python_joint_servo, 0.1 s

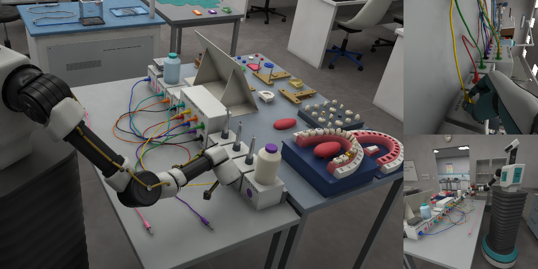R joints 14 41 72 80 -49 -111, 534 -475 52, 65 -26 -72, 38 93 0, 0, tips 19 38 123, 16 59 126, 7 45 63, -10 43 56, -22 42 51. Torso joints 430. Base. Camera -540 -921 1022, 72 40 -57, 53 -84 9
arm.servo_j([0.236, 0.714, 1.263, 1.398, -0.850, -1.932])
arm.gripper.move(0.000)
arm.move_thumb(0.019, 0.038, 0.123)
arm.move_index(0.016, 0.059, 0.126)
arm.move_middle(0.007, 0.045, 0.063)
arm.move_ring(-0.010, 0.043, 0.056)
arm.move_little(-0.022, 0.042, 0.051)
torso.move(0.430)
base.move(0.000, 0.000, 0.000)

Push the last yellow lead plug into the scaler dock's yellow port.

arm.servo_j([0.209, 0.712, 1.298, 1.363, -0.804, -1.883])
arm.gripper.move(0.001)
arm.move_thumb(0.019, 0.065, 0.110)
arm.move_index(0.022, 0.027, 0.109)
arm.move_ring(-0.011, 0.043, 0.056)
